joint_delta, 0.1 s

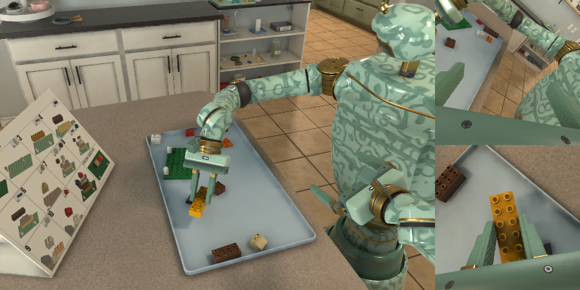R joints 84 33 -66 89 -133 83 -17, 633 -106 69, 41 39 -82, 70 -72 1, 31. L joints 58 40 -16 108 -86 100 -45, 431 138 246, -16 -95 -25, -92 5 40, 110. Torso joints 283. Base. Camera 923 513 707, -40 -72 -57, -88 48 0

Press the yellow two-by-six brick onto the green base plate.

R499576520523574509404490 B500500500
